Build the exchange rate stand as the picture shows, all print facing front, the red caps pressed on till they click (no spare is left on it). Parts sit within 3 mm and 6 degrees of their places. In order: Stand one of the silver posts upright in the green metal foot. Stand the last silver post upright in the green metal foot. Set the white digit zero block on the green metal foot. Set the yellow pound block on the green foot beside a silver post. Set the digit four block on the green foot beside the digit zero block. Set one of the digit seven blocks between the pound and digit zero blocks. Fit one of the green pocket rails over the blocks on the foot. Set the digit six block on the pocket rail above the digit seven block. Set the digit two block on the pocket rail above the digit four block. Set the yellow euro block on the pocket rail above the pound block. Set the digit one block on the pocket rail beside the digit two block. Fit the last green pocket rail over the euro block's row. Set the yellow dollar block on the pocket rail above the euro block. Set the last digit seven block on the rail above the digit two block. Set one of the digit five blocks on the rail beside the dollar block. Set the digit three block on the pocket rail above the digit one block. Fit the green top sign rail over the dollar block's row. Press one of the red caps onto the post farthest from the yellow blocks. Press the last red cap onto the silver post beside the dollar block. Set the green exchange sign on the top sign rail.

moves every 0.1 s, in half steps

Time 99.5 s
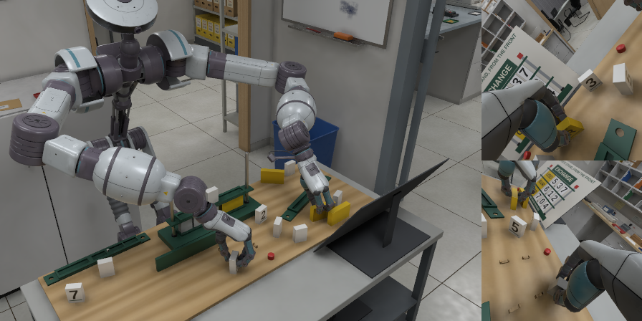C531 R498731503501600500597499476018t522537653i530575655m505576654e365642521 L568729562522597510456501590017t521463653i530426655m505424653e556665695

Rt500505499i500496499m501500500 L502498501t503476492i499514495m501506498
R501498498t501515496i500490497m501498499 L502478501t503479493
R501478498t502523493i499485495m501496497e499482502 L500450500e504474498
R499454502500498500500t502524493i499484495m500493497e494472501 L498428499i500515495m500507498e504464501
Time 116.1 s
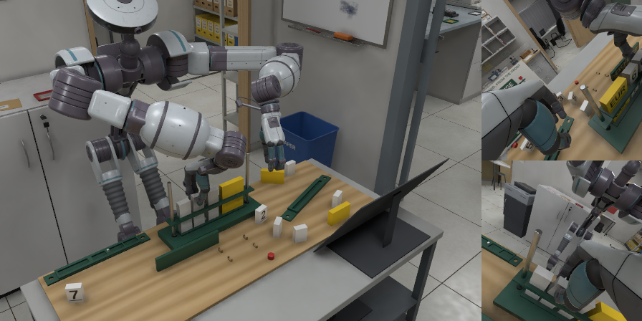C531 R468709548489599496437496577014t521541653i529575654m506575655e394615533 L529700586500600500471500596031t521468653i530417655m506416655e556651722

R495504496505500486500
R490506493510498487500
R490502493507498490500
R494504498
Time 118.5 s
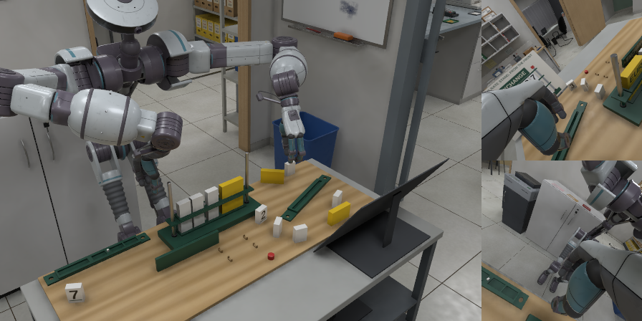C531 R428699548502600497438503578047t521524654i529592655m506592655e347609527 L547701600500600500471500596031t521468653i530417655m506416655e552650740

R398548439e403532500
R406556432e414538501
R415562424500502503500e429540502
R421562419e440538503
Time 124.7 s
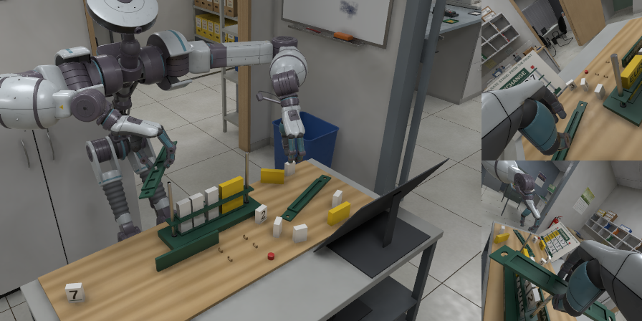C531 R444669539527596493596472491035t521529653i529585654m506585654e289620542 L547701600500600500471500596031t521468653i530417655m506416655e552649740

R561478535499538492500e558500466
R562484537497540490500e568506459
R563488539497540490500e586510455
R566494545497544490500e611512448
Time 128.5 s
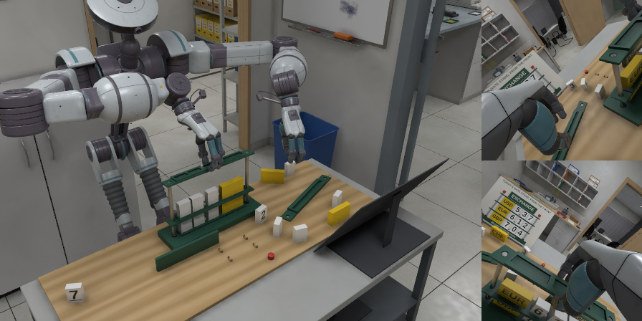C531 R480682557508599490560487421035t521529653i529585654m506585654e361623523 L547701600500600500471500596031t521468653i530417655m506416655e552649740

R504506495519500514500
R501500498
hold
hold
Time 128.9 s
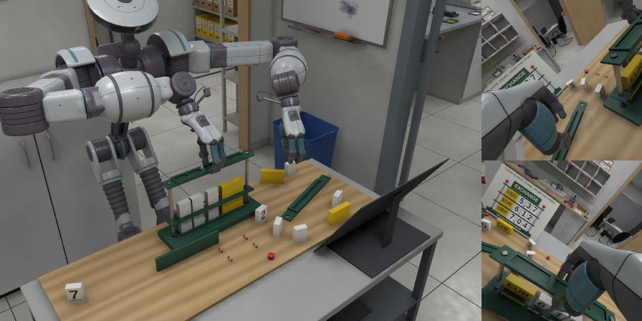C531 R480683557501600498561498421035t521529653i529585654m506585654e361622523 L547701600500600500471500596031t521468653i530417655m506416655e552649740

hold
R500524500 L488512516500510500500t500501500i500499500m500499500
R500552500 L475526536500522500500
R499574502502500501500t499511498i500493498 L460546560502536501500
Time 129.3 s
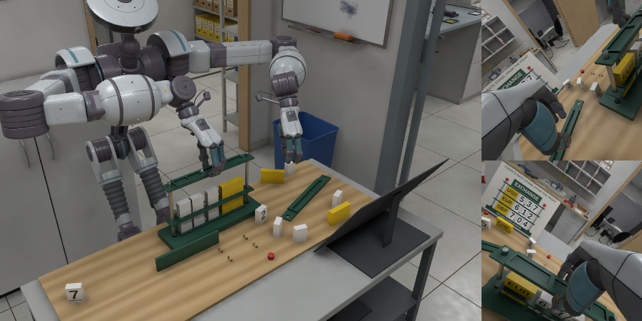C531 R480688557501600498561498421035t521530653i529585654m506585654e362625523 L545703603501600501478500598033t521469653i530416655m506415655e551650743

R502574501e505536494 L451556573499544502500
R502566501e508530496 L448566576499546502500
R502550501t500509498i500495499m500497499e505524496 L454568568500542503500
R499530502t500503500i500499500m500499500 L468562546502530501500
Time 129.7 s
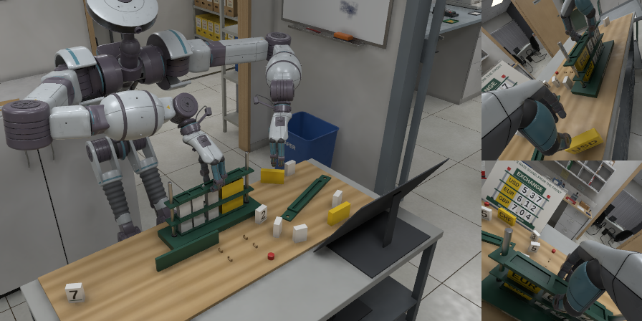C531 R480702557501600499561499421035t521529653i530585654m506585654e363632522 L535715618501600500508500600033t521469653i530416655m506415655e545650756

Rt501500500i500501500m500501500 L485546524502516501500
Rt500499500 L493530510
R500498497t500501500 L499516502
R499478494t500501500
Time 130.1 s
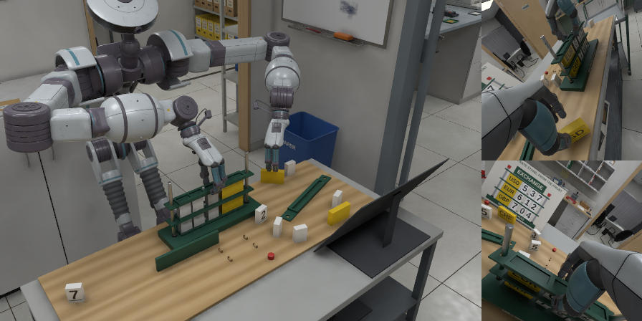C531 R480703557501600499561498421038t521528653i530586654m506587655e363632522 L533722621500600501515499599033t521469653i530416655m506415655e544651758

R496460482499504502500t500500499i500501500 L500502500
R488456446493512502500i500501500m500501500e480470503
R479466412489520504500t500503500i500500501m500498500e473472502
R467476388488524506500t500502500i500500501m500499500e462480501
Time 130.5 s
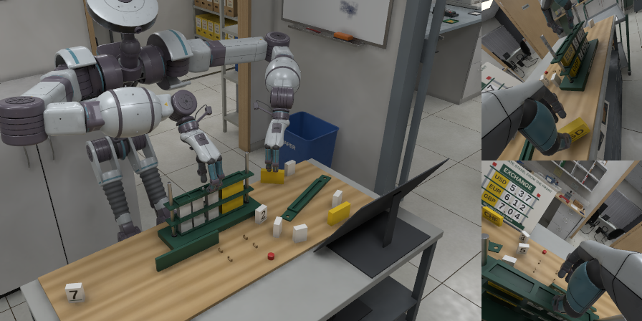C531 R478695547499600495555496416038t521528653i530587654m506587655e359628522 L533722621500600501515499599033t521469653i530416655m506415655e544651758

R456484382488526506500t501505500i500498500m500498500e457492500
R446490385488524506500t500501500e452492501
R433502393490522507500t500502500i500496499e444502501
R421510401491520508500t500499500i500499500e436502502
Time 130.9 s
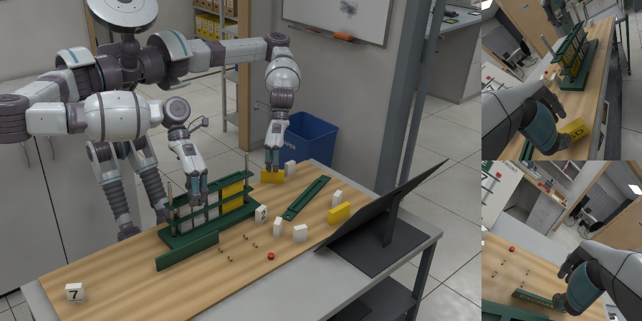C531 R467693524493599489540492409033t522532653i530585654m506585655e349627522 L533722621500600501515499599033t521469653i530416655m506415655e544651758

R414514408492518507500e429506505
R406524415492516507500e421512506
R401528421494514505500e418520509
R397536428496514505500e416522512
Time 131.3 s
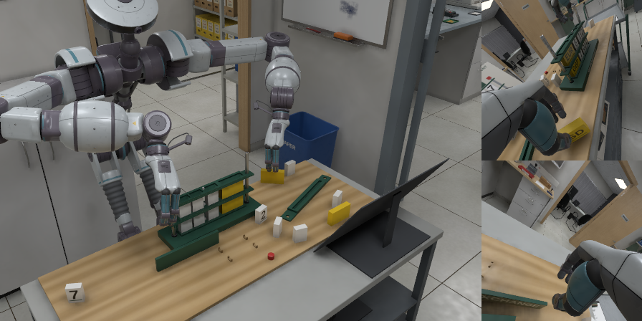C531 R448697506487598485530490405033t521531653i530584655m506585655e333629523 L533722621500600501515499599033t521469653i530416655m506415655e544651758

R396534432499512504500
R395536437501510506500
R391540441501510506500e415522524
R393540443501510506500
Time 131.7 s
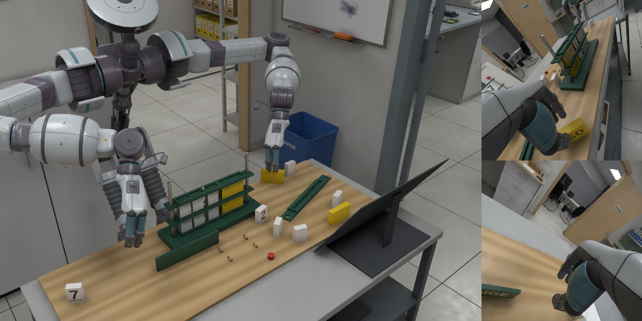C531 R426705493483598487523491403033t521531653i530584655m506585655e315634527 L533722621500600501515499599033t521469653i530416655m506415655e544651758

R392540444502510504500
R392546444506510505500
R396538442506510505500e433518530
R403534443508512506500e449510525
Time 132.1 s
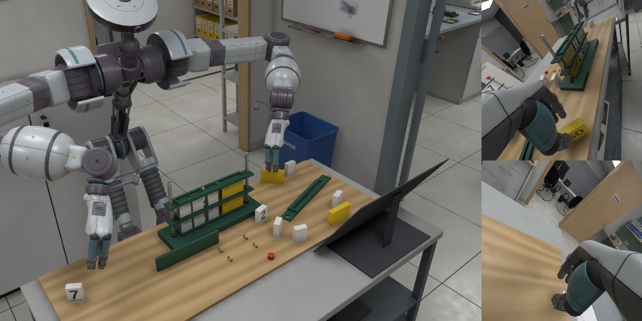C531 R404713482479597492516495401033t521531653i530584655m506585655e299639534 L533722621500600501515499599033t521469653i530416655m506415655e544651758

R416530445506512505500e460508520
R444528461506508502500
R468532479503504502500
R489524492
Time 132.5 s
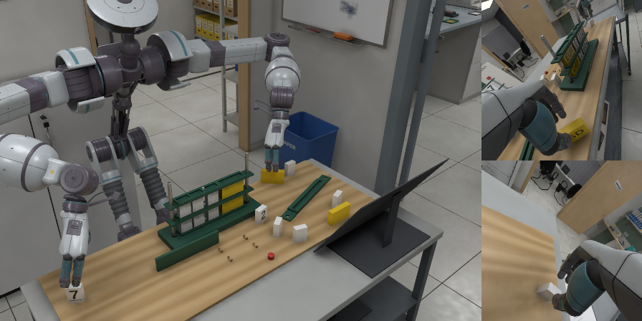C531 R391720474476597498510500400033t521531653i530584655m506585655e293641536 L533722621500600501515499599033t521469653i530416655m506415655e544651758

R500512497
hold
hold
hold
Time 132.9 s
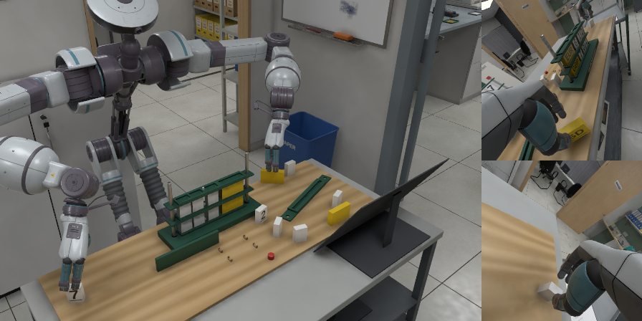C531 R391721474476597497510500400033t521531653i530584655m506585655e293641536 L533722621500600501515499599033t521469653i530416655m506415655e544651758

R498522499500502500500 L499520502
R495542496500504500500 L499540502497500500500
R497552498 L500550500
R498540499t500501500i500498500m500498500 L501540498t500499500i500502500m500502500
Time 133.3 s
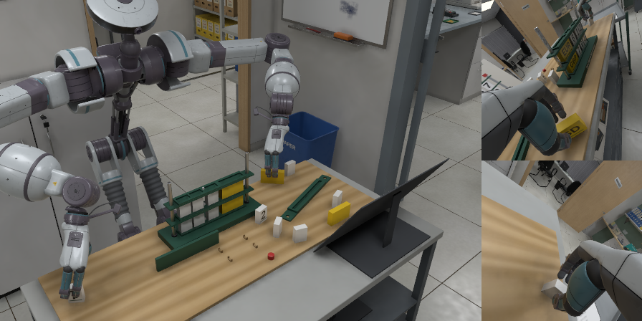C531 R390729473476597498508500400033t521531653i530584655m506585655e295643536 L533729621500600500515500599033t521469653i530416655m506415655e544652758

R499526502t500504500i500495500m500495500 L498528499t500495500i500505500m500505500
R500514500m500495500 L499514502m500505500
R500504500t500504500i500495500m500495500 Lt500496500i500505500m500506500
Rt500503500i500495500m500495500 Lt500497500i500505500m500506500
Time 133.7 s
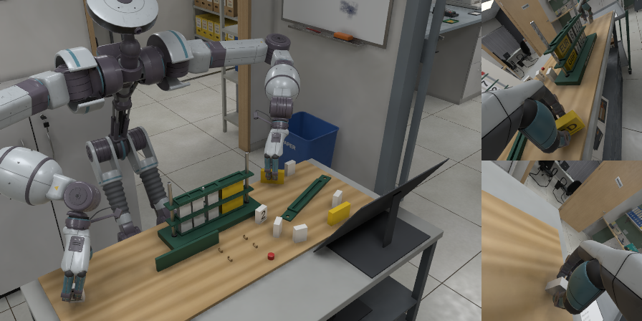C531 R390731473476597498508500400023t522535653i529579655m506579655e295644535 L533732621500600500515500599022t522464653i530422655m506422655e545653757

Rt500503500i500495500m500495500 Lt500497500i500505500m500506500
Rt500503500i500495500m500495500 Lt500497500i500505500m500506500
Rt500504500i500495500m500495500 Lt500501500i500505500m500501500
Rt500503499i500497499m500499499 Lt500493498i499505498m500503498
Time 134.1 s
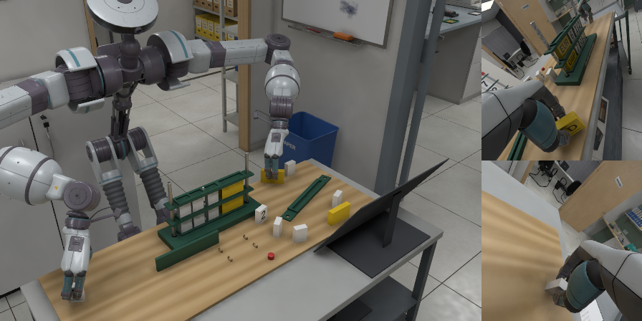C531 R390731473476597498508499400017t522537653i529574655m506574655e295644535 L533732621500600500515500599018t521464653i530426655m506426655e545653757

Rt501512497i500493497m500497498 L500502500t501483495i499509496m501505497
R500498500t502521494i500488495m501494497 L500498500t502475492i499512494m501507496
R500484500t502523493i500486495m501493497 L500478500i500513495
R500466500i500485495m501492497e495484504 L498454499500498500500m500508497
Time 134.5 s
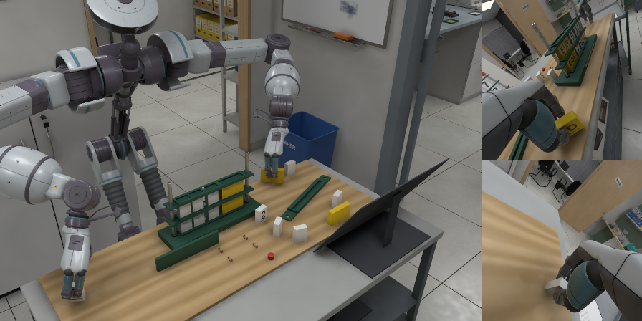C531 R390729473476597498508500400014t522539653i530574654m506574654e295644535 L533730621500600499515501599014t521461652i530426654m506426654e544653758

R500444500t502522493m500491497e491478506 L495434496
R500430500e494478505 L490420490499496502500t502479493
R499438502 L476408475496492502500
R501450498 L466396459490486503500
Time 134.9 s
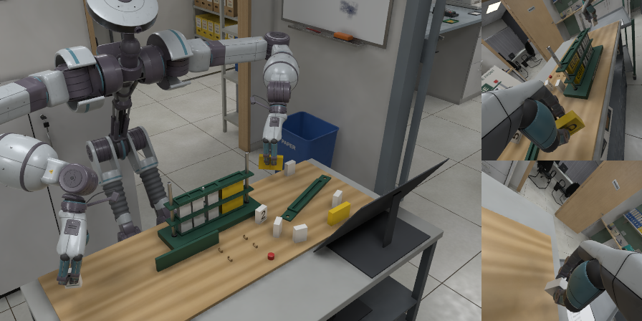C531 R390717474476597497508499400014t522539653i530573654m506574655e293640537 L530712617499600497510503599014t521461652i530426654m506426654e544650758

R498476499 L455398449490482503500
L452396444490480503500
L447400441489480502500e524488448
L445402439489478502500e527482438
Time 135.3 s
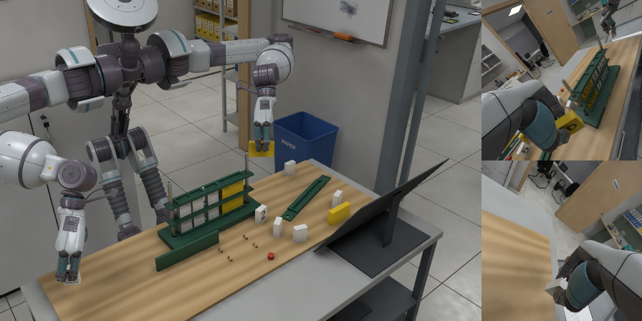C531 R390715473476597498508500400014t522539653i530573654m506574655e293640537 L520692606498599490496510599014t521461652i530426654m506426654e548649750

L441408436487478500500
L436412432487476500500
L432420427488474499500
L429428422490472497500
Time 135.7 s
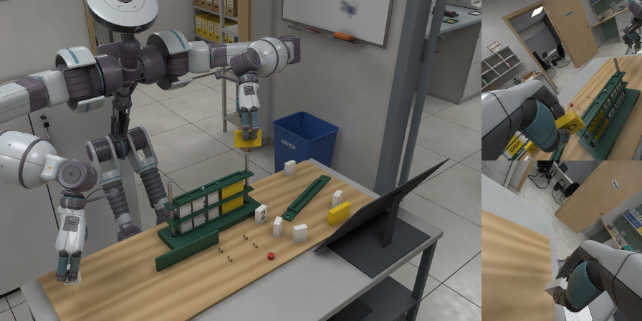C531 R390715473476597498508500400014t522539653i530573654m506574655e293640537 L507675591501598482478518596014t521461652i530426654m506426654e554646731

L425444417491470496500e524472344
L423462415489466494500
L429500417494460491500
L439538422500456490500e485484306
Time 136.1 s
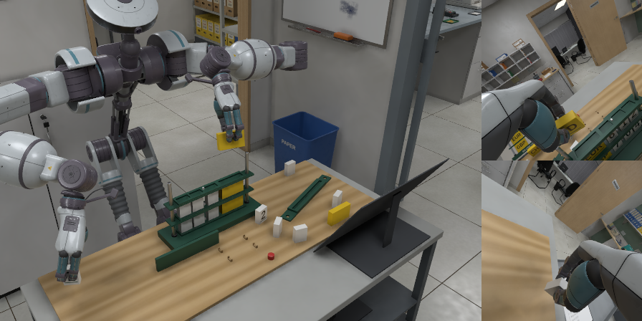C531 R390715473476597498508500400014t522539653i530573654m506574655e293640537 L494669577508597478459524588014t522461652i530426654m506426654e557641697

L469572447504462491500e480482360
L501588478508470493500e485494424
L516584505508482496500e495516474
L513564510504492498500e500524493
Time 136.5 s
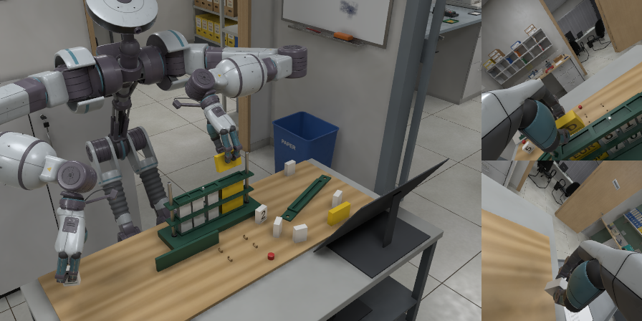C531 R390715473476597498508500400014t522539653i530573654m506574655e293640537 L492686570516597485442522578014t522461652i530426654m506426654e554641678

L506538505
L500520500501500498500
L498506499
hold
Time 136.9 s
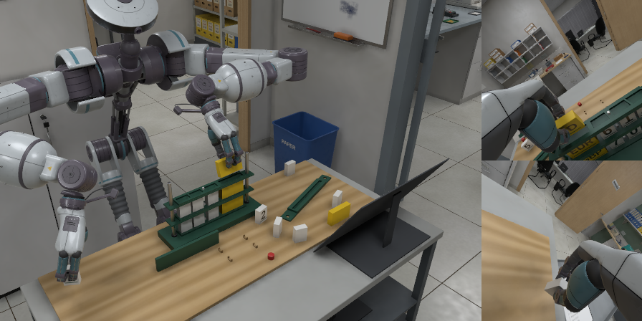C531 R390715473476597498508500400014t522539653i530573654m506574655e293640537 L492689571517597485442522578014t522461652i530426654m506426654e554643677

hold
L502500501
hold
hold
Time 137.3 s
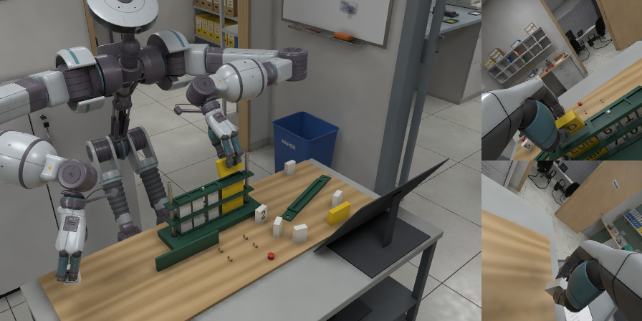C531 R390715473476597498508500400014t522539653i530573654m506574655e293640537 L493689571517597485442522578014t522461652i530426654m506426654e554643677

hold
L501514498501500498500
L502528497504500498500
L502528497
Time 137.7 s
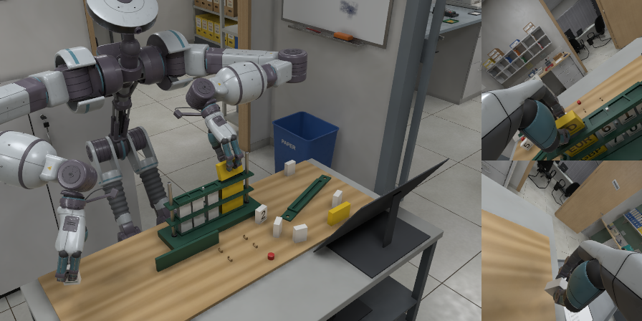C531 R390715473476597498508500400014t522539653i530573654m506574655e293640537 L493692570518597486442522578014t522461652i530426654m506426654e554644677

L501516498
L498506503
L497502508
L499500504505500504500
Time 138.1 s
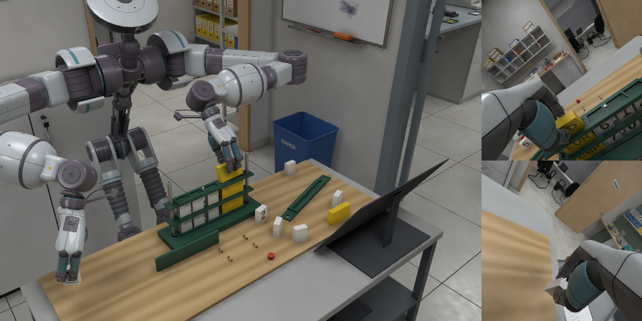C531 R390715473476597498508500400014t522539653i530573654m506574655e293640537 L492694571518598487442521579014t522461652i530426654m506426654e554646676

L502500497511500508500
L507500488519500514500e497486490
L508500483522500517500e497484488
R500500500 L506500485519500514500e497488488
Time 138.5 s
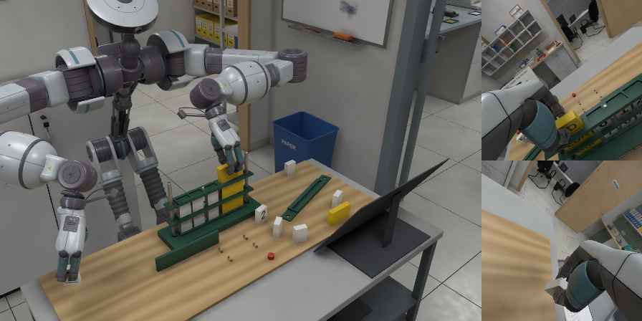C531 R390715473476597498508500400014t522539653i530573654m506574655e293640537 L493695569508600500440505580014t522461652i530426654m506426654e554644675

L501500488512500511500
L502502494504500508500
L503502500498500506500
L506504505496500505500
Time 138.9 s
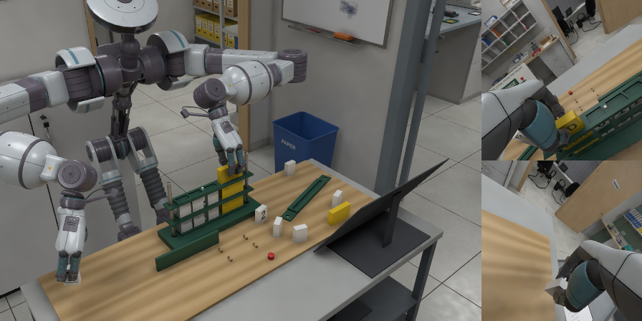C531 R390715473476597498508500400014t522539653i530573654m506574655e293640537 L493695568503600503440500580014t522461652i530426654m506426654e554644675

L506504505495500504500
hold
L502504501
hold
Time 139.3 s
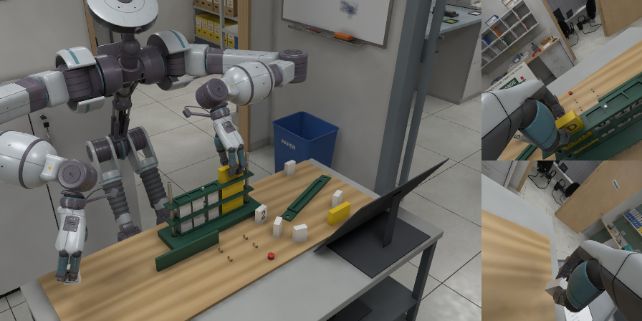C531 R390715473476597498508500400014t522539653i530573654m506574655e292640537 L494696569502600501440500580014t522461652i530426654m506426654e554645677

hold
hold
R513484502500488500500 L500500500t501489497i500507498m500504498
R525466506497472500500 Lt499500500i500501500m500501500
R543444512494454501500e486484509 L500498500t500501500i500499500m500499500
